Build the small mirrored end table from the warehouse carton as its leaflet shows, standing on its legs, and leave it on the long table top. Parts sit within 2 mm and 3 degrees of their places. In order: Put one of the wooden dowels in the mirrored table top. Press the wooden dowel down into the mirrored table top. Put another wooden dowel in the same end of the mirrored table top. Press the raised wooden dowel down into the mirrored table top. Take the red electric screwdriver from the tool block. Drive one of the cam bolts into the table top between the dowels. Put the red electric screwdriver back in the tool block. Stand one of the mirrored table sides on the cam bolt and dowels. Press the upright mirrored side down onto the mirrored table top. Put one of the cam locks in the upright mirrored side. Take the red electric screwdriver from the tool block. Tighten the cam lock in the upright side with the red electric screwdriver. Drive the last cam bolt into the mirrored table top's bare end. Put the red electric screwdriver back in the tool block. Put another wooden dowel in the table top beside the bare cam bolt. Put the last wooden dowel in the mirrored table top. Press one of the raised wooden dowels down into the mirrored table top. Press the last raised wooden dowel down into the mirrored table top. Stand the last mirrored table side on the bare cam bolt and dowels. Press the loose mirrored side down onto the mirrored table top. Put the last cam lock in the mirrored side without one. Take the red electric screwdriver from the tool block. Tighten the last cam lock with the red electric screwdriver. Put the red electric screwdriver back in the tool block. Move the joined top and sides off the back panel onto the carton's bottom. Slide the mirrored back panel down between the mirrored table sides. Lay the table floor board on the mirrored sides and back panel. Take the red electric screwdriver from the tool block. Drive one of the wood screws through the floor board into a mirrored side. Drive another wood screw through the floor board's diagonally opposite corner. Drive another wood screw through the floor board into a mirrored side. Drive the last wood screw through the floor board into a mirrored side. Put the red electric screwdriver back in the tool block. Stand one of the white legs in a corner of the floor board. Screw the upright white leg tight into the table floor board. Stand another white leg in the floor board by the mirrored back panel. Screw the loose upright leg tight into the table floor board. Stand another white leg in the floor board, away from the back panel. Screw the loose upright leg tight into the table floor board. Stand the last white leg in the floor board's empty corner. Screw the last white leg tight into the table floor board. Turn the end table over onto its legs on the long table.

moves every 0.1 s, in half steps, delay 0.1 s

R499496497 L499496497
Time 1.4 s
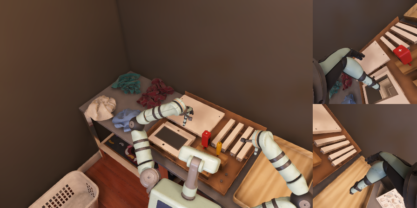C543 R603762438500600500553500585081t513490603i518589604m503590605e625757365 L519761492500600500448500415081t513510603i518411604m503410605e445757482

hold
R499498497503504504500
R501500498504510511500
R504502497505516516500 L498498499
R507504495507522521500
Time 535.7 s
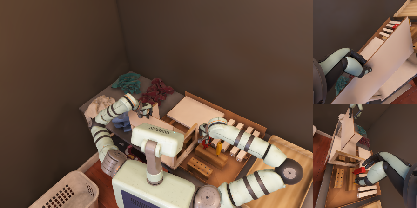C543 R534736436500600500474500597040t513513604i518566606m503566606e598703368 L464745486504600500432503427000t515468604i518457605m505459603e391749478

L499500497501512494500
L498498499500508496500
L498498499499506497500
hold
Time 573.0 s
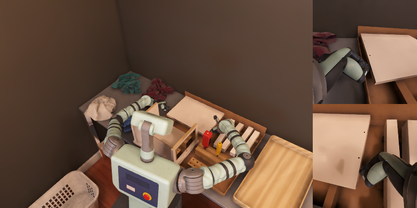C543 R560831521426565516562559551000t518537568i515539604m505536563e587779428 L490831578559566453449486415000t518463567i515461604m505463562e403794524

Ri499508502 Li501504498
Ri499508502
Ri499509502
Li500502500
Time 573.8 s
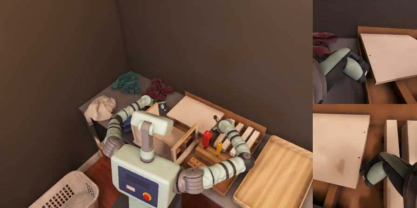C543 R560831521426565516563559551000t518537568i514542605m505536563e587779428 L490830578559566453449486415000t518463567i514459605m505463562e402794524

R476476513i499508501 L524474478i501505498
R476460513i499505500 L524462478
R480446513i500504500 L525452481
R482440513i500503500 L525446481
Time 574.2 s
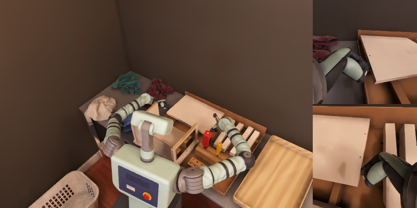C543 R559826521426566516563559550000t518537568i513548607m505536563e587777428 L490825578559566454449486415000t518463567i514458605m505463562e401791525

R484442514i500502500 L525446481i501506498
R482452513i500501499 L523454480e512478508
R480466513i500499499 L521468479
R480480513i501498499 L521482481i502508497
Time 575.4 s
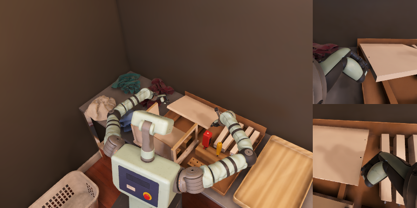C543 R561815522426566516564559550000t518537568i513549607m505536563e587771428 L491814579559566453449486415000t518463567i514459605m505463562e400784527

R474484507511496501500i502490497 L519486480i502510496
R474474507516498495500i502489496 L519474480502504496500
R475460505523498489500i502489496e503486495 L519462480503502495500
R473450505529496486500i502488496 L521454481504502493500
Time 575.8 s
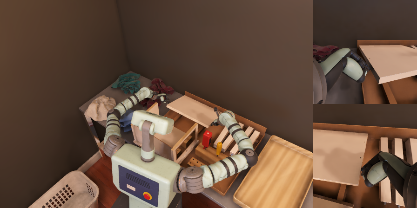C543 R561812522430569521567552553000t518537568i513548607m505536563e588769426 L491810579559566454448487415000t518463567i516467602m505463562e400783527

R473448505530496484500i502487495 L521450481504502493500i500503498
R475450505528498485500i503487495 L520452483504502493500i500502499
R475462505523496489500i503486494 L521460484503502495500i499493504
R479472505519496494500i502488495 L519472485i500491506
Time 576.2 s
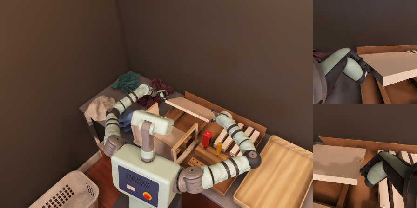C543 R560802522440573534573531561000t518537568i514542605m505536563e590765421 L492801579562565456447492415000t518465568i516476595m505463562e399780527

R479482507i502490495 L519484485501500498500i499490507
Li498490505
R476496508504496502500i502490495 Li498492504
Li498494502
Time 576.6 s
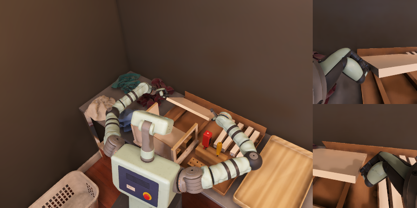C543 R561800522443573537574525563000t518537568i514542605m505536563e591764419 L491799580562565456447493415000t518464568i515463603m505463562e399779527

Ri502490495 Li498494502
Ri502490495 Li497494502
Ri502490496 Li498496501
Li499503499
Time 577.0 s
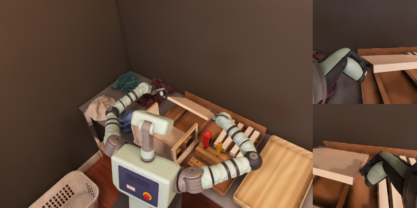C543 R560800522443573537573525563000t518537568i515537602m505536563e591764419 L492798580562566457449493414000t518463567i512447607m505463562e399778527

R480494508 Li500510498
Ri501495498 Li501514497
Ri500500501 Li502518496
Ri500503502 L517498479i503520496
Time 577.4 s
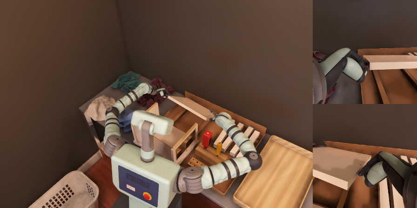C543 R560800522442573537572525564000t518537567i517527598m505536563e591765419 L492798580562566458449493414000t518463567i511442608m505463562e399778527

Ri499503502 Li503523495
Ri499504502 Li504525494
R480494508i499503501
Li504521494
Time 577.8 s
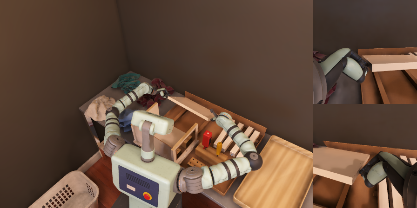C543 R561800522442573537573525564000t518536568i515537603m505536563e591764419 L492799580562566458450493414000t518463567i513450607m505463562e399778527

Ri500502501 Li503518494
Ri500499500 Li503516494
Ri500499500 Li503514494
Ri500498499
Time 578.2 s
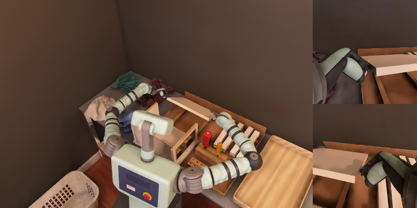C543 R561800522443573537573525563000t518537568i514542605m505536563e591764418 L492799580562566457449493414000t518463567i515461604m505463562e399779527

Li502510495
Ri501496499 Li502508496
Ri501495499
Ri501494498
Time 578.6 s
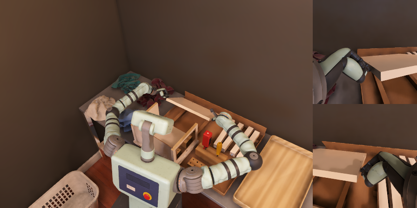C543 R561800522443573537574525563000t518537568i514545606m505536563e591764419 L492799580562566457448493415000t518463567i516471600m505463562e399779527

Li500501500
Ri502488496 Li500499500
Ri503486496 Li499498501
Ri503485495 Li499497502
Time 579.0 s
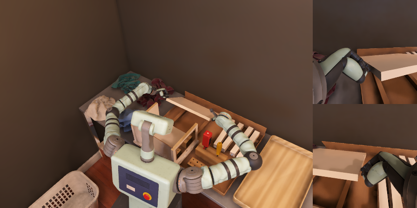C543 R561800522443573538574525563000t518537568i513549607m505536563e591764419 L492799579562565456447493415000t518464568i516471600m505463562e399779527

Ri503484495
Ri503484494 Li498494503
Ri503483494 Li498494502
Ri503483494 Li498495502
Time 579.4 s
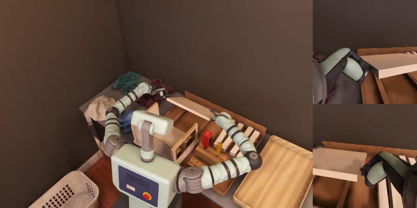C543 R561800522443573538574525563000t518537568i513547606m505536563e590764419 L491799580562565456448493415000t518464568i515464603m505463562e399779527

Ri503482493 Li498495502
Ri503482493
Li499500500
Ri502486494 Li500507498
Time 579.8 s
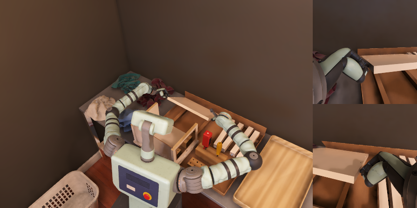C543 R561800522443573537574525563000t518537568i515539604m505536563e591764419 L492799580562566457449493415000t518463567i513450607m505463562e399779527

Ri502488494 Li501510497
Ri501491495 Li501512497
Ri501492496 Li502515496
Ri501494497 Li503517495
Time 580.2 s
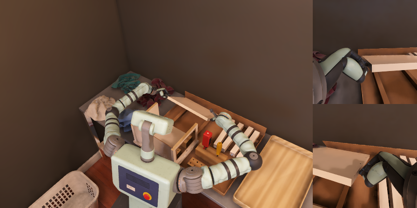C543 R560800522442573537573525564000t518537568i516533602m505536563e591764419 L492798580562566458449493414000t518463567i512447608m505463562e399778527

Ri501496498 Li503520495
Ri500501500 Li503521494
Li504522494
Ri500501501
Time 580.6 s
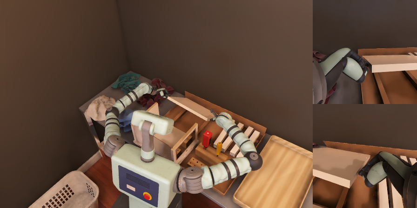C543 R561800522442573537573525564000t518537568i516531600m505536563e591764418 L492799580562566458449493414000t518463567i513452607m505463562e399778527

Ri499503502 Li503519494
Li503519493
hold
Ri499501500 Li500508496
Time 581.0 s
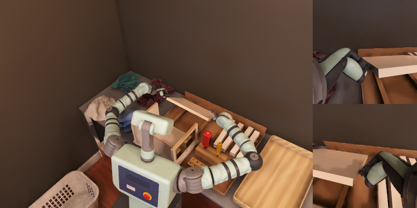C543 R561800522442573537573525564000t518536568i515537603m505536563e591764418 L491799580562566457449493414000t518464568i516468602m505463562e399778527

Ri499500500 Li502484506
Ri499500500 Li504484506
Ri499501500
Ri500499500 Li507488503
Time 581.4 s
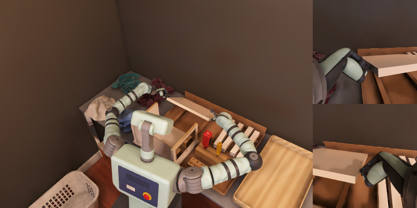C543 R561800522443573537573525563000t518537568i514543605m505536563e591764418 L491799580562566457448493415000t518463568i517460605m505463562e399779527

Li508488502
hold
Li506488502
Li502487503
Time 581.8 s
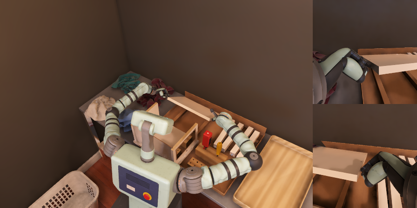C543 R561800522443573538574525563000t518537568i513548606m505536563e591764418 L491798580562565457449493414000t518463567i519458605m505463562e399779527

Ri501492498 Li499486503
Ri501491497 Li496486502
Ri502488497 Li495487501
Ri502487496 Li499497500
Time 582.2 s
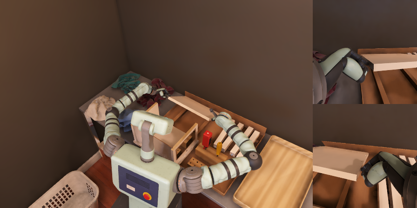C543 R560800522443573538574525563000t518537568i513549607m505536563e590764419 L492799580562565457449493414000t518463567i513442608m505463562e399779527

Ri502486496
Ri502486495 Li502503500
Ri503500500 Li500501500
Ri506509502 Li500500499
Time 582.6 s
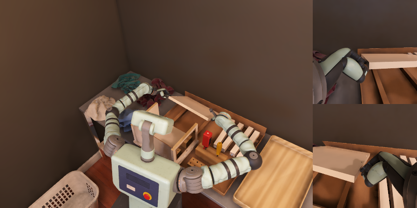C543 R560800523443573537573525563000t518537568i514543606m505536563e590764419 L492799580562566458450493414001t518463567i511435608m505463562e399779527

Li500499500
Li500501500
Li501500500
Li500499500
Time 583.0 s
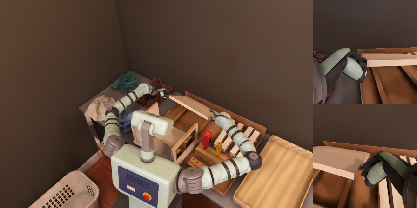C543 R560800522443573538573525563000t518537568i516550607m505536563e590764419 L492798579563566458450493414005t518463567i510428607m505463562e399778527

Li500498500
Li500498499
Li500498499
Li500498499
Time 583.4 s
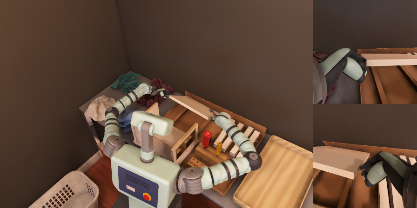C543 R560800522443573538573525563000t518537568i516551607m505536563e590764419 L492798579563566458450493414006t518463567i509425607m505463562e399778527

Li500497499
Li500496499
Li500495499
hold
Li500495499
Li500496499
Li500496499
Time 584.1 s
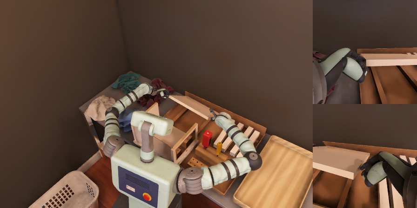C543 R560800522443573538573525563000t518537568i517550607m505536563e590764419 L492798578563566458450493414008t518463568i509422606m505463562e399779527

Li500496499
hold
Li500496499
Li500497499
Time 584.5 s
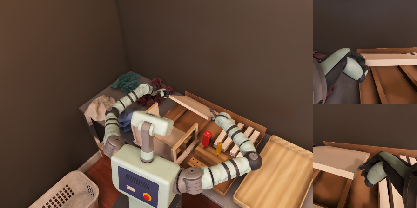C543 R560800522442573538573525563000t518537568i517550607m505536563e590764419 L493798578563565458449493414009t518463568i509418606m505463562e399779527

Li500497499
Li500497499
Li502517503
Li507551496
Li509559491
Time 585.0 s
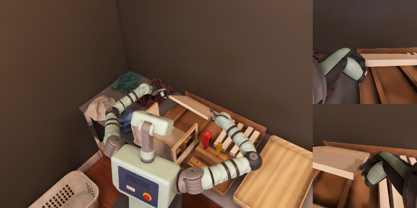C543 R560800522442573538573526563000t518537568i517551607m505536563e590765419 L493799579563566458450493414007t518463568i509423607m505463562e399779527

Li509558488
Li508545484
Li505528486
Ri505488499 Li503516489
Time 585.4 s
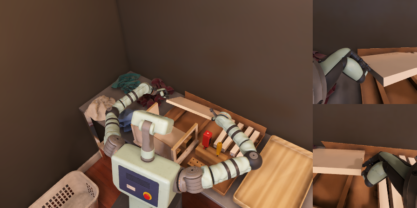C543 R560800523443573538574525562002t518537568i515567608m505536563e590764419 L492799579562566457449493414000t518464568i517472599m505463562e399779527

Li502511492
R480496508503494504500 Li502510493
Ri501475497 Li502508495
Ri501465494 Li502506497
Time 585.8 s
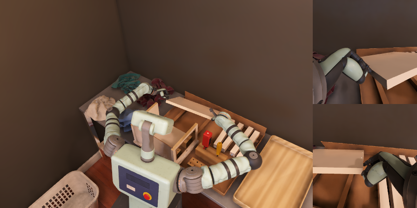C543 R560800523443573538575526561003t518537568i515569608m505536563e590764419 L492799579562565456447493415000t518465568i517475597m505463562e399779527

Lt500499500i501504497
R481494502i505467494 Li501504497
Ri505470492 Li501502498
Ri505474492 Li500497502
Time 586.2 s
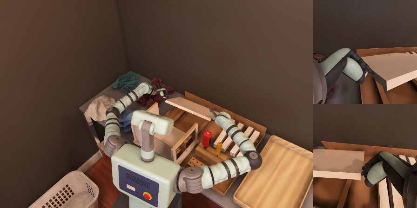C543 R560800523443573538574525562000t518537568i513548607m505536563e590764419 L492799579562565456447493416000t518465568i518477595m505463562e399779527

Ri504477491
Ri504480491 Li499494505
Ri504482491 Li498491507
Ri504484492 Lt500499500i498490507
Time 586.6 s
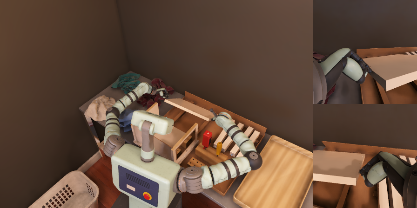C543 R561800522443573538574525563000t518537568i515538604m505536563e590764419 L492799579562565455447493416000t518465568i518476595m505463562e399779527

Ri503486493 L518496482i498489506
Ri503488494 L517496484i498491504
Ri502489494 L516498486i498493502
Ri502490495 L513498487t500498499i499494501
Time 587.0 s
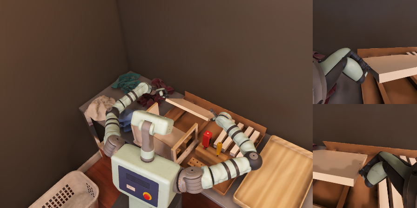C543 R560800522442573537573525563000t518536568i515534602m505536563e590764419 L491799580562565456447493415000t518464568i515463603m505463562e399779527

L513496487i499494501
Ri502492496 Li499493501
Ri502493496 Li498493501
Ri501493497 Li498493501
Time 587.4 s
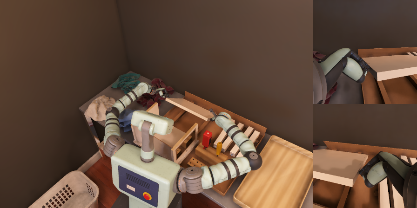C543 R560800522442573537573525564000t518536568i515534602m505536563e590765419 L491798580562565457448493415000t518463567i514458605m505463562e399779527

Ri501494497 Li499495501
Ri501495498
Ri501495498 Li499499500
Li500500499
Ri501496498 Li500501499
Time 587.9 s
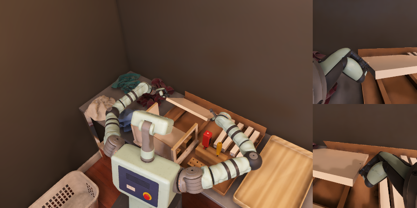C543 R560800523442573537573526564000t518536568i515535603m505536563e590765419 L491798580562565457448493415000t518463567i514455606m505463562e399779527

Ri500495497 Li500502499
Ri500496498 Li500503499
Ri500498499 Li500504499
Ri500503502
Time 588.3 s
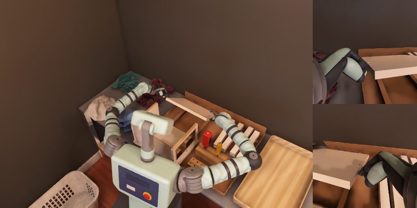C543 R560800523442572537573526564000t518537568i516529599m505536563e590765419 L491799581562565457448493415000t518463567i514455606m505463562e399779527

Ri499505502 Li501505498
Ri498505502 Li501506498
Ri497508503 Li501507498
Ri497507503 Li501509497
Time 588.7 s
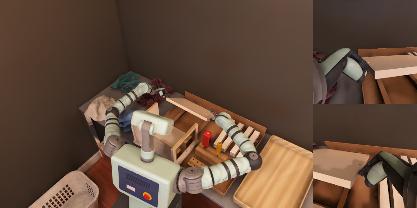C543 R560800522442572537573525564000t518537568i515534602m505536563e590765419 L491798580562566457448493415000t518463567i513453606m505463562e399779527

Ri497504502 Li502510497
Ri497503501
Ri498499500 Li502512496
Li502512496
